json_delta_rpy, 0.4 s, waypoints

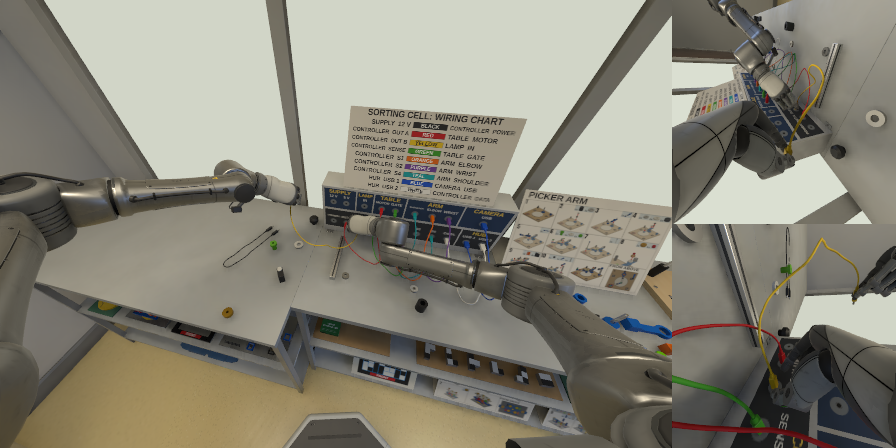R 766 -115 876, 74 -14 -66, 22 97 4, 17, tips 15 27 134, 17 74 135, 6 47 80, -11 43 71. L 766 124 1020, 74 -15 -66, 29 95 11, 0, tips 17 -41 134, 17 -61 135, 7 -49 68, -11 -47 60. Base. Camera 140 -3 1500, 72 -3 -70, -3 -100 0

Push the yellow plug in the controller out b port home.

{"right": {"position": {"x": -43.1, "y": -2.6, "z": 150.5}, "rotation": {"roll": -0.4, "pitch": -0.3, "yaw": 1.0}, "grip": 0.15, "thumb": {"thumb_x": -0.3, "thumb_y": 0.1, "thumb_z": -0.1}, "index": {"index_x": -0.2, "index_y": -0.4, "index_z": 0.0}, "middle": {"middle_x": -0.1, "middle_y": 0.2, "middle_z": 0.3}, "ring": {"ring_x": 0.0, "ring_y": 0.6, "ring_z": -0.1}}, "left": {"position": {"x": -16.7, "y": -70.2, "z": -7.6}, "thumb": {"thumb_x": 2.0, "thumb_y": -30.5, "thumb_z": -14.0}, "index": {"index_x": 6.8, "index_y": 31.8, "index_z": -16.0}, "middle": {"middle_x": 0.0, "middle_y": 0.1, "middle_z": -0.2}, "ring": {"ring_x": 0.0, "ring_y": -0.1, "ring_z": 0.0}}, "base": {"forward": 0.0, "left": 0.1, "turn_left": 0.0}}
